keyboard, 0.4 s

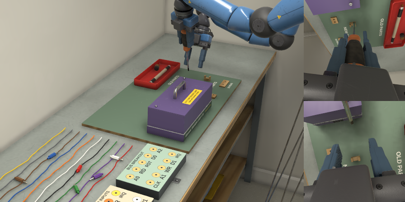R 184 725 1785, -19 90 -39, -90 0 43, 50. L 144 604 1706, 13 95 28, -72 -10 68, 30. Base. Camera 873, 1 45 89, 100 -2 0

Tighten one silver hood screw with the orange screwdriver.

R> f3 w1 L> d1 r2 s3 k12 q39 l4 x30
